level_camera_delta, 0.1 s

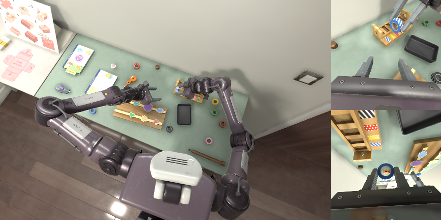R 85 1031 470, -63 74 24, -36 0 -93, 40. L -43 1043 447, 68 67 30, 41 0 -91, 60. Base. Camera 1151, 1 95 32, 100 -1 0

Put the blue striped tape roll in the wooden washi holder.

R507498519500500500497 L500500500 B500500500
